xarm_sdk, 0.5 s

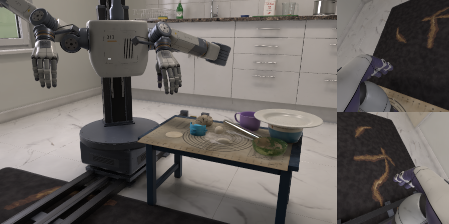R 496 -293 277, 0 0 -100, 100 0 0, 96, tips 15 -12 123, 21 106 124, 4 106 125, -13 107 122, -28 104 102. L 530 91 235, 0 0 -100, -100 2 0, 96, tips 15 11 124, 21 -104 125, 4 -105 125, -12 -105 122, -28 -103 103. Camera 1527 -220 437, -91 30 -27, 31 95 0
right.set_servo_cartesian([496.3, -293.4, 276.8, -180.0, -0.1, 90.1])
right.set_gripper_position(850)
right.move_thumb(14.9, -12.0, 123.1)
right.move_index(21.1, 105.6, 124.2)
right.move_middle(3.9, 106.3, 125.3)
right.move_ring(-12.5, 106.7, 121.6)
right.move_little(-28.1, 104.4, 102.2)
left.set_servo_cartesian([530.5, 90.6, 235.0, -180.0, 0.1, -91.0])
left.set_gripper_position(850)
left.move_thumb(15.2, 10.5, 123.5)
left.move_index(21.0, -103.7, 124.8)
left.move_middle(4.0, -104.8, 125.3)
left.move_ring(-12.5, -105.0, 121.7)
left.move_little(-28.0, -103.4, 102.8)

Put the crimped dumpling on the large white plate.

right.set_servo_cartesian([496.1, -293.3, 277.0, -180.0, 0.0, 90.0])
left.set_servo_cartesian([546.9, 186.3, 194.5, -179.9, -0.2, -107.8])
left.set_gripper_position(531)
left.move_thumb(15.3, -9.3, 124.5)
left.move_index(21.0, -87.4, 125.7)
left.move_middle(4.1, -85.6, 125.3)
left.move_ring(-12.4, -86.7, 121.7)
left.move_little(-27.7, -84.8, 109.3)
